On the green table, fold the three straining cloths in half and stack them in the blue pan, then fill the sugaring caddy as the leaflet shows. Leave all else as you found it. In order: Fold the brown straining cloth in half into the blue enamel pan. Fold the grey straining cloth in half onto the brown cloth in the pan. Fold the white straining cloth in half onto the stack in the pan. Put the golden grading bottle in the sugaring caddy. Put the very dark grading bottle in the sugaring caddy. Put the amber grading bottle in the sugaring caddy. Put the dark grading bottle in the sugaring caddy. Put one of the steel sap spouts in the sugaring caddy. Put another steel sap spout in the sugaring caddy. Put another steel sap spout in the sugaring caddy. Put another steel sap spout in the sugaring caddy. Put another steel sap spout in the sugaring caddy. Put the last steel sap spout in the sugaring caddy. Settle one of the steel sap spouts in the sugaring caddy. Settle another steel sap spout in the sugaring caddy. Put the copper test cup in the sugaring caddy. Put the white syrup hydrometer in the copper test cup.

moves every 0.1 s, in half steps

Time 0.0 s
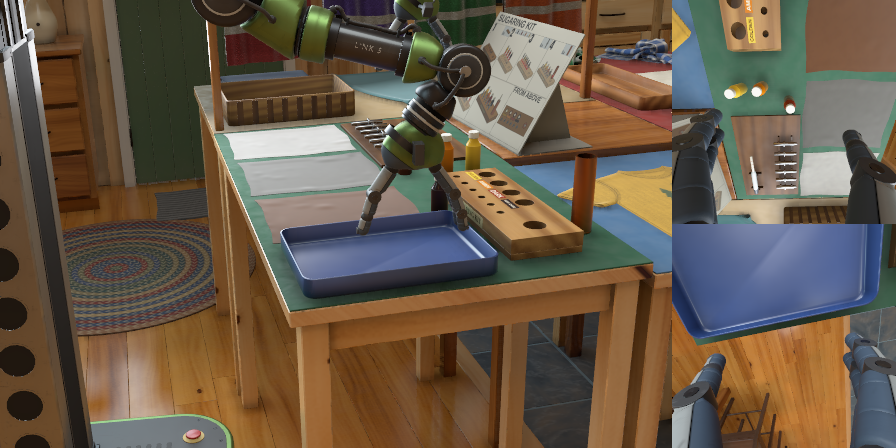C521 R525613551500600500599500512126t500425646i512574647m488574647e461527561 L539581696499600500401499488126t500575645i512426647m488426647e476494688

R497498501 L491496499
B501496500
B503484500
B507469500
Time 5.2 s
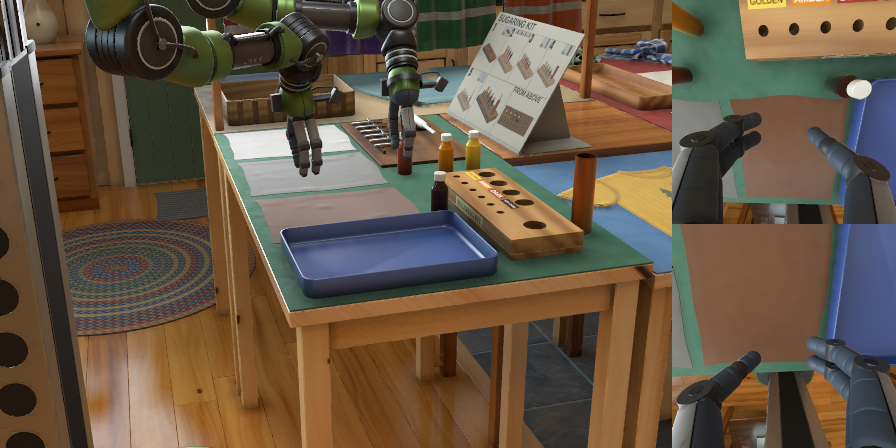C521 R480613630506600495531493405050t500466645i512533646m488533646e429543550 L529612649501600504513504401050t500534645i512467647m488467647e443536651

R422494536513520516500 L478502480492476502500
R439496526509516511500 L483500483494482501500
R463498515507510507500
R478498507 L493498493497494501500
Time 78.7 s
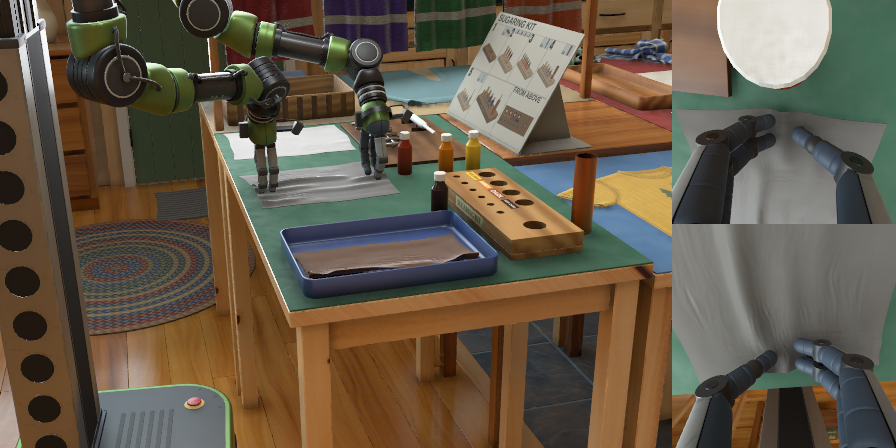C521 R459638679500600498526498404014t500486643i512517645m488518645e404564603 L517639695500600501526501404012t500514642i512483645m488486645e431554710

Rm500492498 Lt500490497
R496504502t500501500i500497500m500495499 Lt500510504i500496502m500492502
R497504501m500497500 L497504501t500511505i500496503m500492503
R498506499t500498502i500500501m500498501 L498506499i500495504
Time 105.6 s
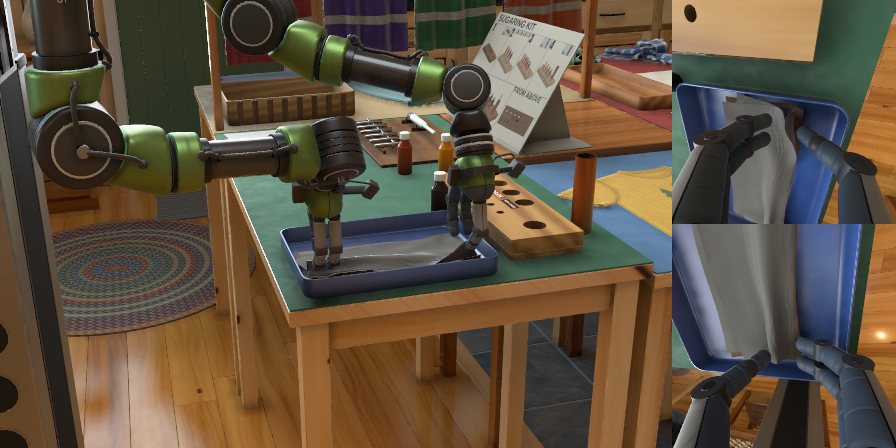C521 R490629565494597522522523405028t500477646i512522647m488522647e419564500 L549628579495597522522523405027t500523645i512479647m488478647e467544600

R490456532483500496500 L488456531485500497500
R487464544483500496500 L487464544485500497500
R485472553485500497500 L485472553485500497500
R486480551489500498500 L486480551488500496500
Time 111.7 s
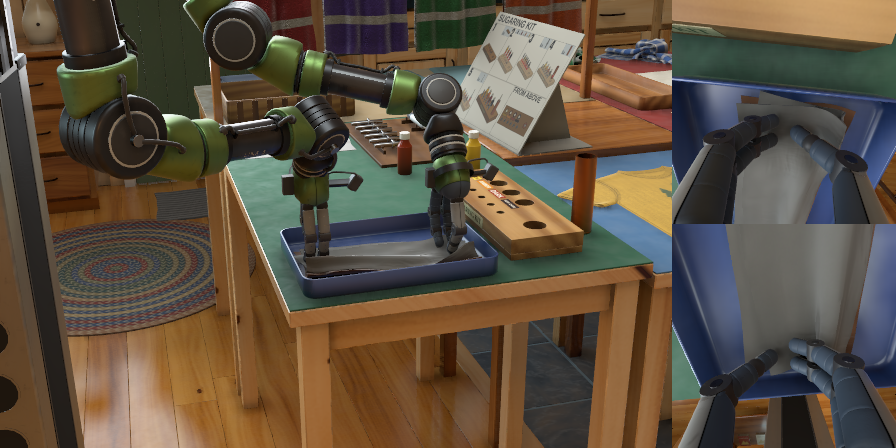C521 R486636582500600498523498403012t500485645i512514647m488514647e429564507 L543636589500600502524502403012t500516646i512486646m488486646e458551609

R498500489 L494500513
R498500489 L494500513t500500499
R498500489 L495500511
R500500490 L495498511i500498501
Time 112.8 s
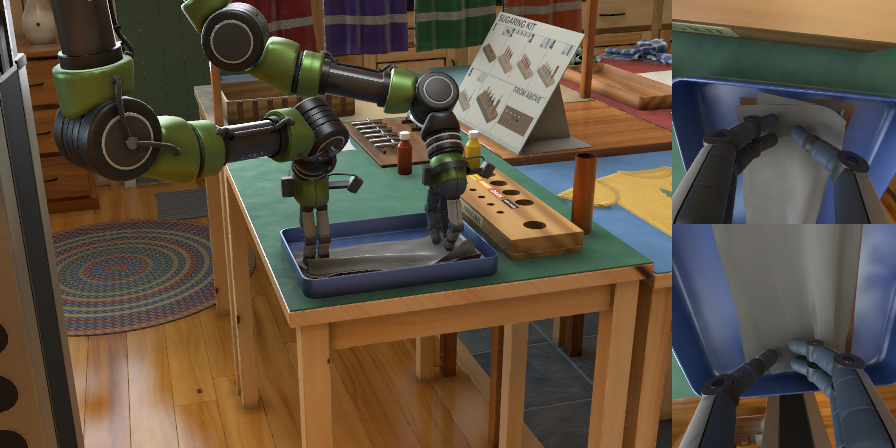C521 R486636580500600498523498403012t500485646i512514647m488514647e428564506 L542636592500600502524502403012t500516645i512486647m488486646e457552610

R498492499 L498490499
R498482499t500499500i500501500m500501500 L498480499t500501500i500498500m500498500
R498470499t500499499 L498468499
R498464499t500497499i500503500m500503500 L498462499t500503501i500497500m500496501
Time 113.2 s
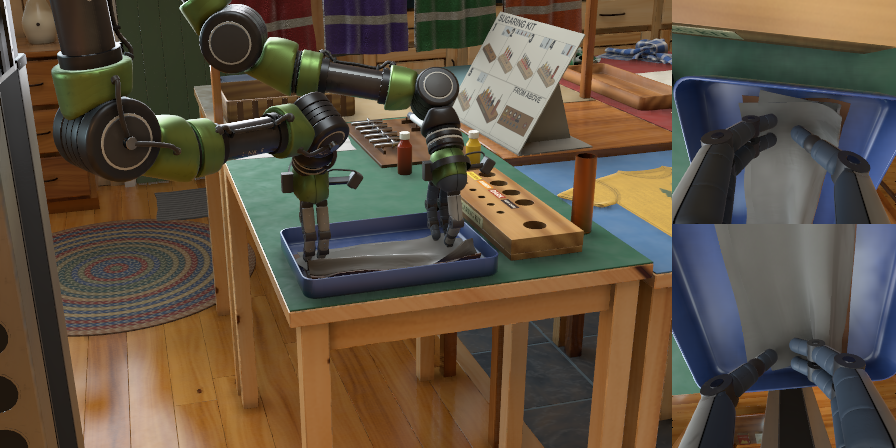C521 R486633579500600498523498403014t500484646i512515647m488515647e427564506 L542633592499600502524502403015t500516645i512484647m488485646e456552611

R499466497i500503500m500503500 L501460496500502500500
R500472493t500497500i500504500m500504500 L504464488t500505500i500496500m500495500
R502478487t500496500i500504500m500504500 L509470477
R505482479501500498500t500496500i500504500m500504500 L514474466498500499500t500503500i500497500m500497500
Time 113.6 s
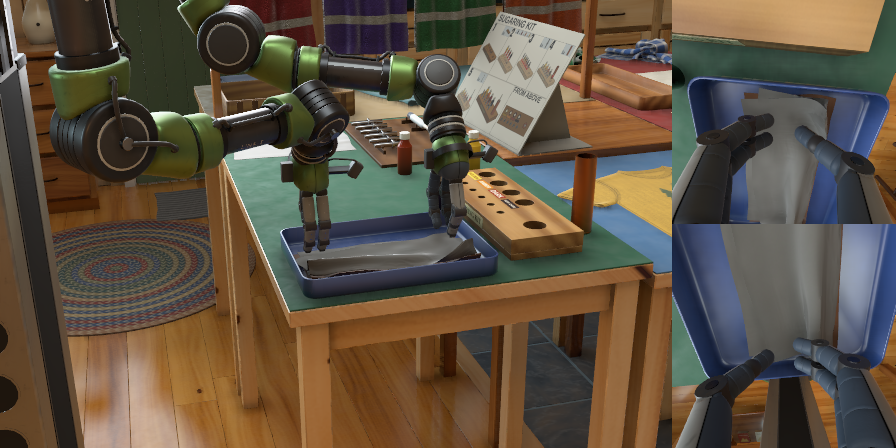C521 R487629578500600498523498403022t500480645i512519647m488519647e427564505 L543628590500600502523502403024t500521645i512480647m488480646e455553610

R505486475t500496500i500504500m500504500 L517478461t500503500i500497500m500497500
R505490472t500497500i500503500m500503500 L518482456t500503500i500497500m500497500
R504494476 L514488461498502499500
R504496481 L512494469
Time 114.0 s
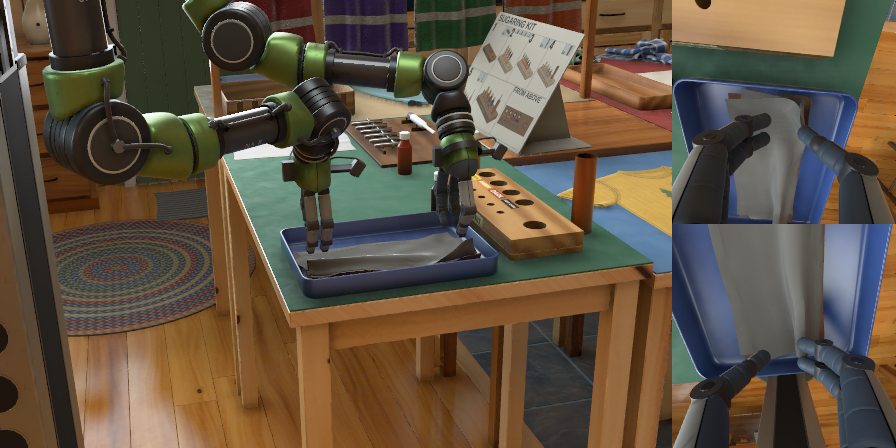C521 R488628574500600499523498403029t500476645i512522647m488522647e425564503 L546626584500600501523501403029t500524645i512477647m488477646e458551608

Rm500501500 L506496480
hold
hold
L498498499
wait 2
R499504494t500499500i500501500
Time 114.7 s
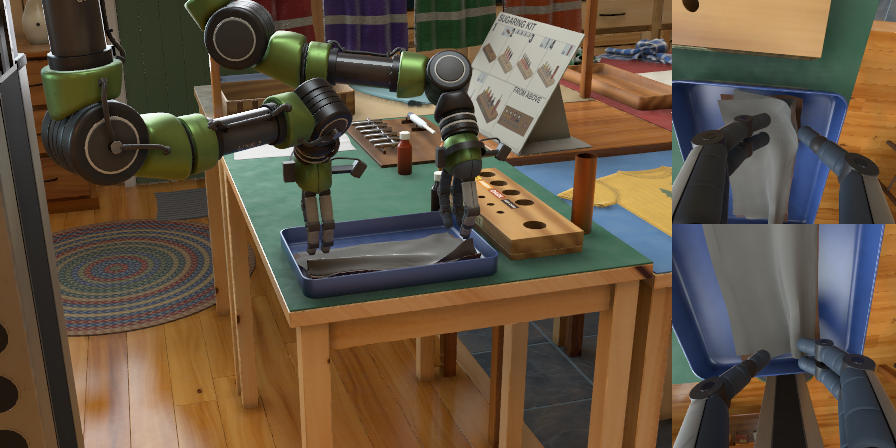C521 R488628573500600498523498403029t500476645i512522647m488523647e425564503 L547626582500600501522501403030t500524645i512477647m488477646e459550607

R501510491t500498500i500502500m500501500
R502520487502502501500
R503526485m500501500
R501532488
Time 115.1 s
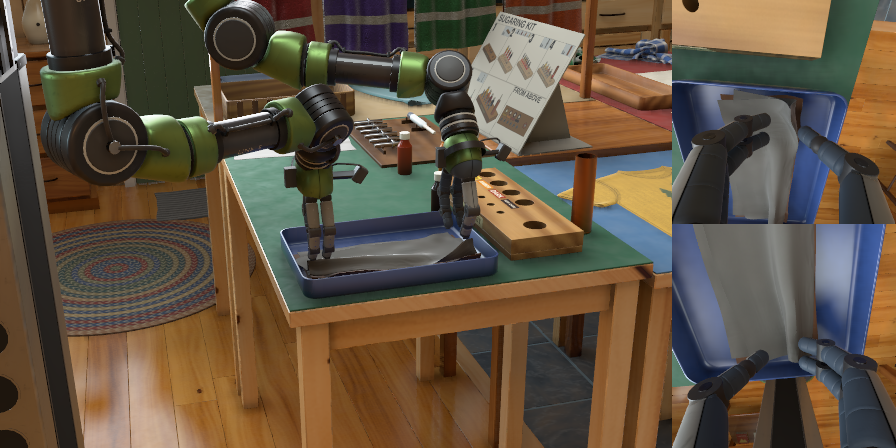C521 R488629572500600499523499403032t500475645i512524647m488524647e424564503 L547626582500600501522501403030t500524645i512477647m488477646e459550607

R500534493
R499530497
R500522500
hold
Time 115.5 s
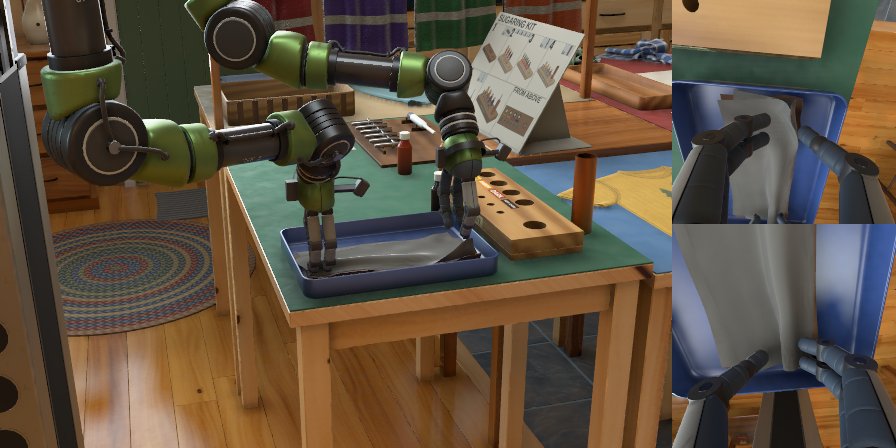C521 R489635571500600499523499403033t500474645i512524647m488524647e425564503 L547626582500600501522501403030t500524645i512477647m488477646e459550607

hold
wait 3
R498500499
R498502499
R498504499
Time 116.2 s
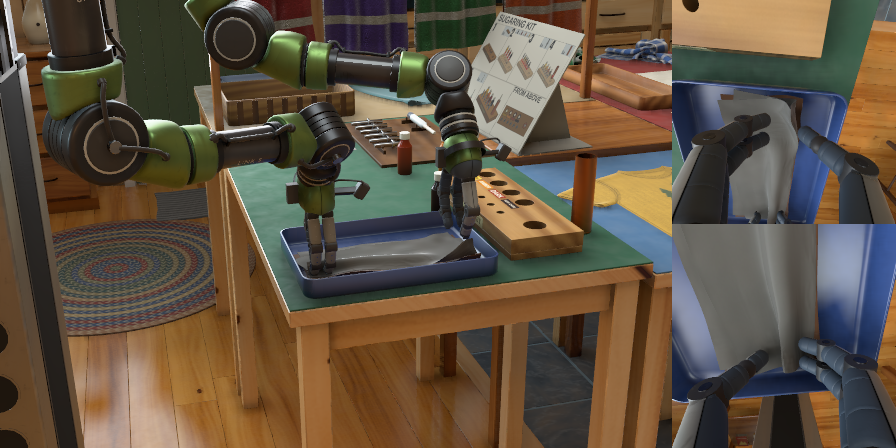C521 R489636571500600499523499403033t500474645i512524647m488524647e425564503 L547626582500600501522501403030t500524645i512477647m488477646e459550607

R497504501
R497504501
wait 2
Rm500501500
hold
R498502499
Rm500501500
hold
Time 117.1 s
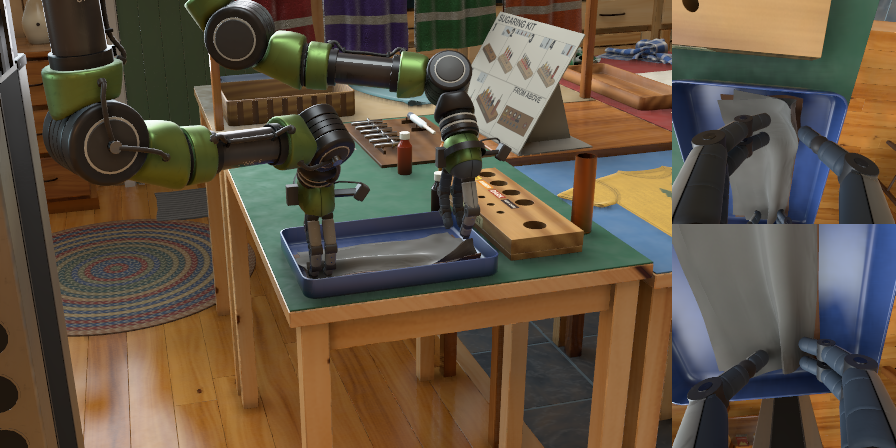C521 R489636571500600499522499403034t500474646i512525647m488525646e425564503 L547626582500600501523501403030t500524645i512477647m488477646e459550607

hold
R497502501t500498501i500502500m500503500
hold
R498502503t500495500i500503500m500505500
R497502505m500505500
R495500507t500492500i500504500m500507500
R495500507t500493500
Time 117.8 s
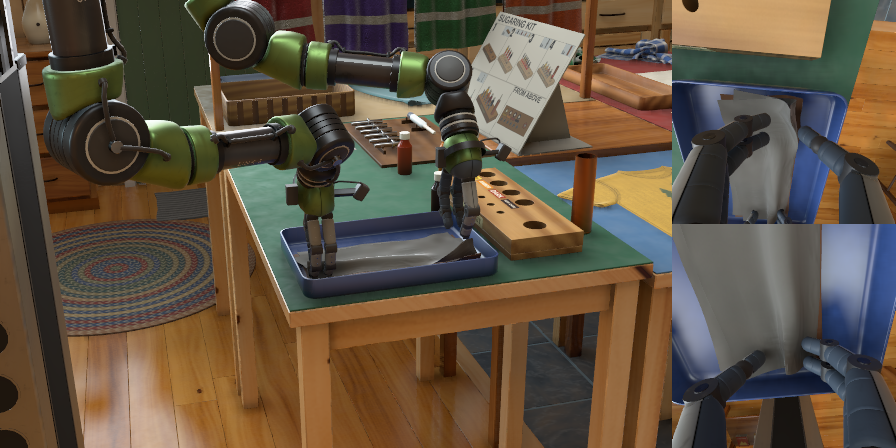C521 R488636572500600499522499403042t500470645i512528647m488530646e425564503 L547626582500600501522501403030t500524645i512477647m488477646e459550607

R497502505t500492500i500505499m500507500
R497502505i500504500m500506501
R497502505t500493501i500504500m500507501
R497500505
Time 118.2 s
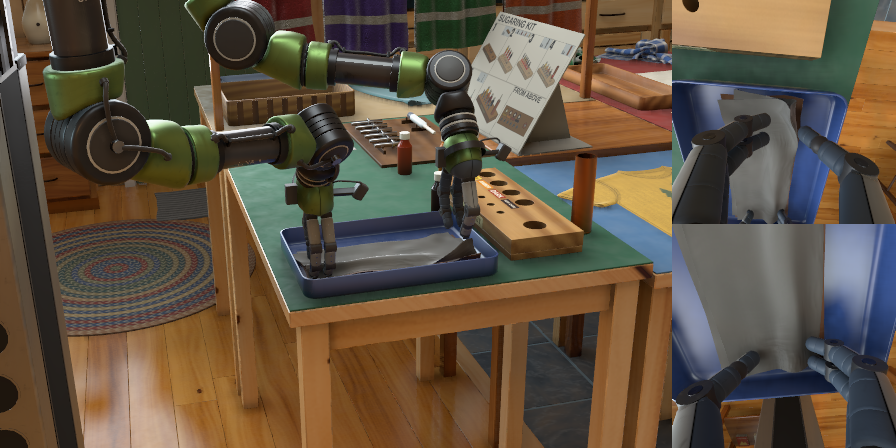C521 R488636573500600499523499403052t500464645i512532647m488534646e425564504 L547626582500600501522501403030t500524645i512477647m488477646e459550607

R497500505t500494500i500503500m500507500
R497502505t500495500
R498502506t500494500i500504500m500507500
R498502506i500503500
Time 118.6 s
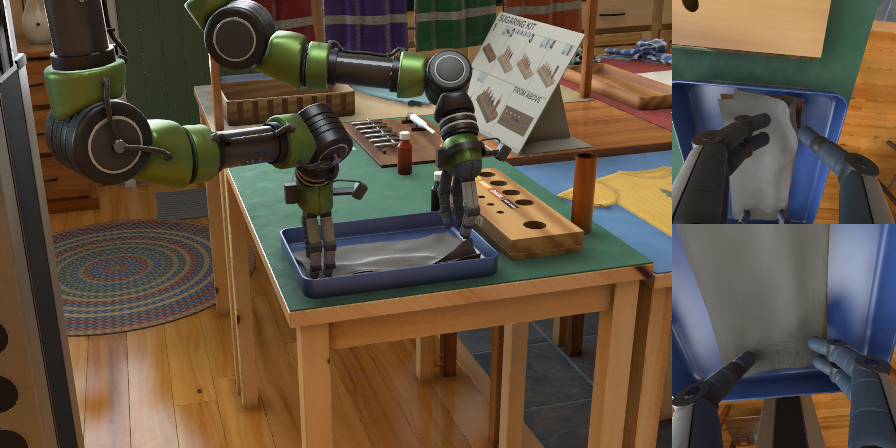C521 R488636573500600499523499403061t500460645i512535646m488540646e425564504 L547626582500600501522501403030t500524645i512477647m488477646e459550607

R498500506t500495500i500504500m500505500
R497500505m500502500
R497502505t500498500i500499500
Rt500507500i500494500m500495500
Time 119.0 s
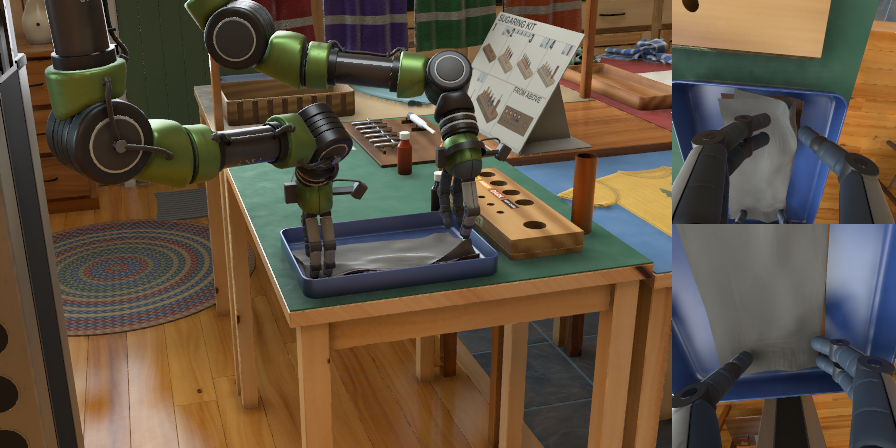C521 R488636574500600499523499403066t500457645i512537646m488543646e426564504 L547626582500600501522501403030t500524645i512477647m488477646e459550607

Rt500515499i500489499m500489500
Rt500521496i500485497m500484498
Rt500516497i500488498
Rt500508499i500492499m500492499
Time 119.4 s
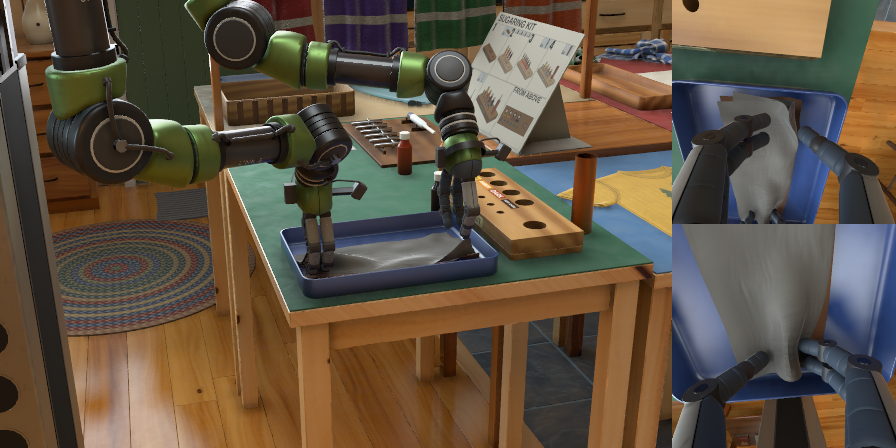C521 R488637574500600499523499403032t500476642i512523644m488528645e426564504 L547626582500600501523501403030t500524645i512477647m488477646e459550607

Rt500502501i500496501
Rt500499502m500498501
Ri500499501
hold
Rt500499501m500500501
R498498499t500498501i500501501
R498494499t500496501i500504501m500502501
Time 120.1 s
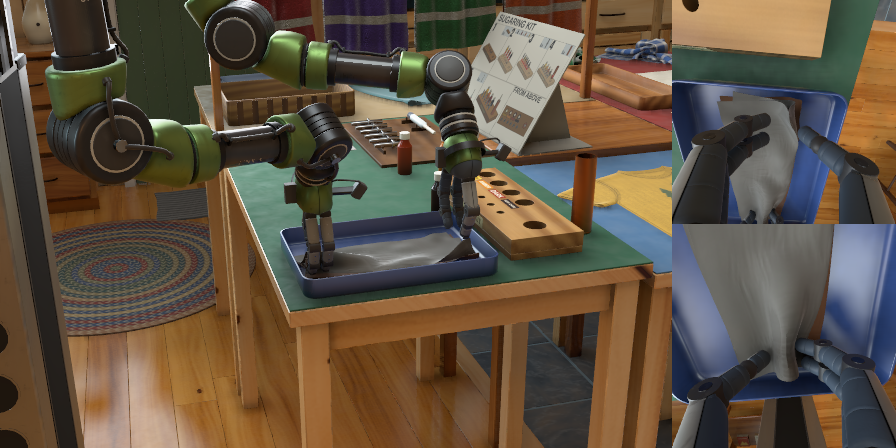C521 R488637574500600499523499403030t500476644i512521646m488526646e426564504 L547626582500600501522501403030t500524645i512477647m488477646e459550607

R498490499t500493501i500508501m500504500
R499484502t500493501i500509500m500504500
R499480502t500494501i500507500m500504500
R499478502t500497500
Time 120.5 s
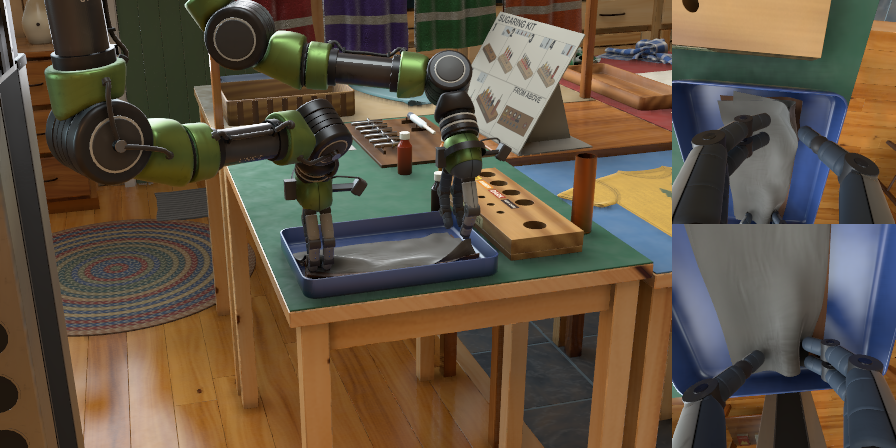C521 R488635574500600499523499403043t500469646i512529647m488530647e426564504 L547626582500600501523501403030t500524645i512477647m488477646e459550607

R498478499t500498500i500503500
R498478499
R498476499t500499500m500501500
R498478499
